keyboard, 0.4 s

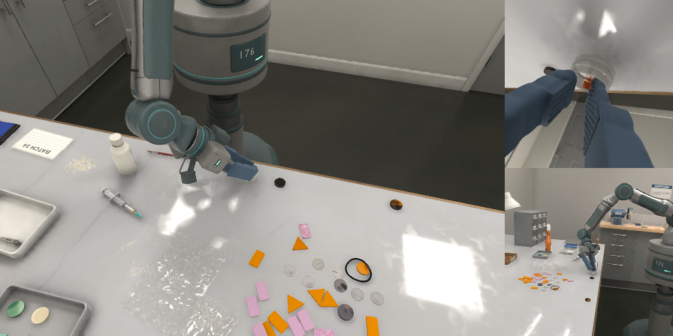R -1 531 476, 66 72 21, -45 15 88, 14. Camera 563, 1 75 67, 100 -2 0

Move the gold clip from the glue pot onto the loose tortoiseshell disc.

> x7
